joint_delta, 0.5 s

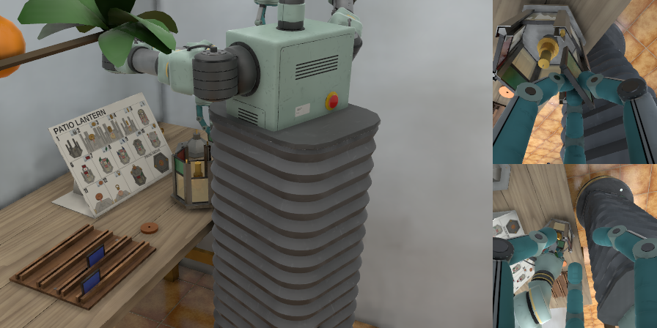R joints 119 52 -79 122 -108 137 44, 342 -240 508, 0 0 -100, -95 32 0, 44, tips 0 -30 147, 26 15 147, -26 15 146. L joints 88 9 -99 108 -120 96 -22, 376 -38 225, -8 -2 -100, -3 -100 2, 1, tips 0 13 146, 5 -4 146, -5 -4 146. Torso joints 498. Base. Camera -863 939 854, 67 -61 -43, -67 -74 1

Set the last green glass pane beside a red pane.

R500500500500500500500501t500500499i500500500m500500500 L487486489484487485494518t500480488i475515479m524515480
